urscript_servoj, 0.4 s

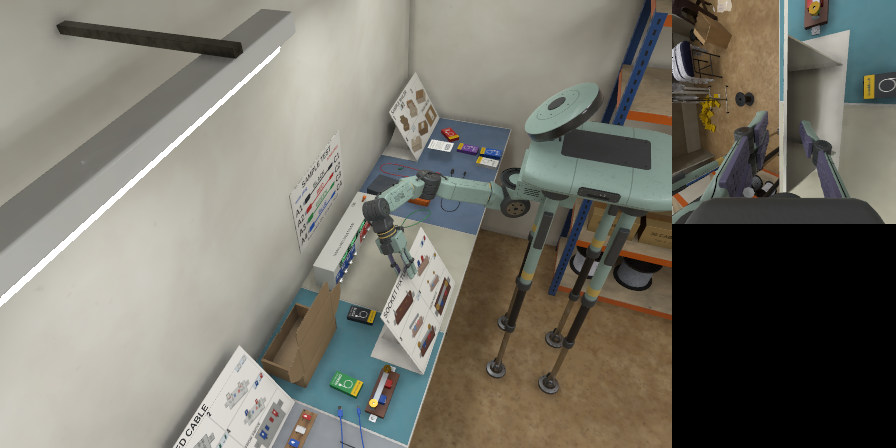R joints -19 105 -74 61 127 -101 5, 498 519 248, -49 20 -85, 87 0 -50, 40. Torso joints 602. Base. Camera 197 1523 1517, 34 -63 -70, -91 -41 -8
servoj([-0.3290, 1.8379, -1.2881, 1.0582, 2.2191, -1.7550, 0.0824])
rq_move(170)
set_torso([0.602])
set_base([0.000, 0.000, 0.0000])

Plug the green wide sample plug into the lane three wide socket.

servoj([-0.3701, 1.8737, -1.2740, 0.9316, 2.2148, -1.8295, 0.0392])
